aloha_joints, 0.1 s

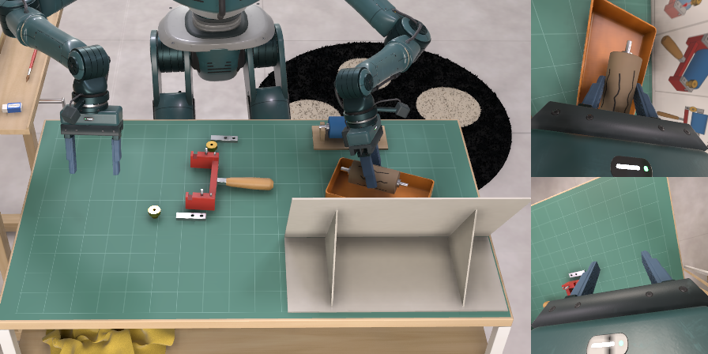R joints 94 44 -84 79 -104 83 -136, 615 -285 162, 37 -5 -93, -15 -99 -1, 74. L joints 61 40 -54 90 -137 94 103, 592 285 63, 40 21 -89, 86 -42 29, 49. Torso joints 343. Base. Camera 1904 -114 1344, -72 9 -69, 11 99 2
[1.067, 0.696, -0.947, 1.569, -2.398, 1.634, 1.800, 0.44, 1.638, 0.773, -1.463, 1.387, -1.807, 1.448, -2.375, 0.67, 0.343, 0.000, 0.000, 0.000]

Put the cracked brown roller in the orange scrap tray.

[1.036, 0.697, -0.957, 1.569, -2.416, 1.603, 1.811, 0.35, 1.638, 0.774, -1.463, 1.388, -1.807, 1.447, -2.374, 0.67, 0.343, 0.000, 0.000, 0.000]
